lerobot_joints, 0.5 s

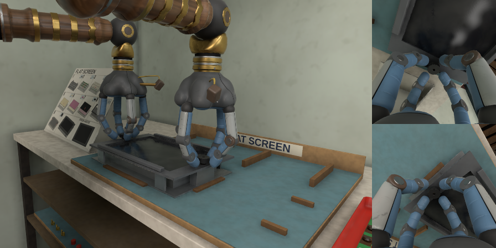R joints -5 2 -9 89 1 -91 -81, 541 -121 855, 0 1 -100, -10 100 1, 38, tips 0 -29 178, 28 0 179, 0 29 179, -28 0 178. L joints -6 -2 -1 94 0 -92 87, 514 182 856, -1 0 -100, -19 -98 0, 38, tips 0 29 179, 28 0 178, 0 -29 179, -28 0 179. Torso joints 638. Camera 145 -500 1026, 66 73 -18, 75 -67 2
{"right_j1.pos": -5.5, "right_j2.pos": 2.1, "right_j3.pos": -9.4, "right_j4.pos": 89.3, "right_j5.pos": 0.7, "right_j6.pos": -91.0, "right_j7.pos": -80.8, "right_grip.pos": 19, "right_thumb_x.pos": 0.0, "right_thumb_y.pos": -28.8, "right_thumb_z.pos": 178.4, "right_index_x.pos": 28.3, "right_index_y.pos": 0.1, "right_index_z.pos": 178.8, "right_middle_x.pos": -0.2, "right_middle_y.pos": 28.7, "right_middle_z.pos": 178.8, "right_ring_x.pos": -28.4, "right_ring_y.pos": 0.1, "right_ring_z.pos": 178.4, "left_j1.pos": -6.5, "left_j2.pos": -2.4, "left_j3.pos": -1.3, "left_j4.pos": 94.3, "left_j5.pos": 0.0, "left_j6.pos": -92.2, "left_j7.pos": 87.0, "left_grip.pos": 19, "left_thumb_x.pos": 0.0, "left_thumb_y.pos": 28.9, "left_thumb_z.pos": 178.7, "left_index_x.pos": 28.1, "left_index_y.pos": 0.0, "left_index_z.pos": 178.3, "left_middle_x.pos": -0.2, "left_middle_y.pos": -28.6, "left_middle_z.pos": 178.5, "left_ring_x.pos": -28.2, "left_ring_y.pos": 0.0, "left_ring_z.pos": 178.6, "t1.pos": 637.9}

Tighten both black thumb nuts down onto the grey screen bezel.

{"right_j1.pos": -4.5, "right_j2.pos": 2.0, "right_j3.pos": -10.7, "right_j4.pos": 89.5, "right_j5.pos": 0.2, "right_j6.pos": -91.0, "right_j7.pos": -133.8, "right_grip.pos": 19, "right_thumb_x.pos": 0.0, "right_thumb_y.pos": -28.6, "right_thumb_z.pos": 178.1, "right_index_x.pos": 28.7, "right_index_y.pos": 0.2, "right_index_z.pos": 179.0, "right_middle_x.pos": -0.1, "right_middle_y.pos": 28.9, "right_middle_z.pos": 178.2, "right_ring_x.pos": -29.0, "right_ring_y.pos": 0.4, "right_ring_z.pos": 178.8, "left_j1.pos": -5.2, "left_j2.pos": -2.2, "left_j3.pos": -2.6, "left_j4.pos": 94.2, "left_j5.pos": -0.1, "left_j6.pos": -92.2, "left_j7.pos": 140.3, "left_grip.pos": 19, "left_thumb_x.pos": 0.0, "left_thumb_y.pos": 28.5, "left_thumb_z.pos": 178.7, "left_index_x.pos": 28.0, "left_index_y.pos": 0.0, "left_index_z.pos": 178.3, "left_middle_x.pos": -0.3, "left_middle_y.pos": -28.2, "left_middle_z.pos": 178.7, "left_ring_x.pos": -27.6, "left_ring_y.pos": 0.1, "left_ring_z.pos": 178.1, "t1.pos": 637.9}
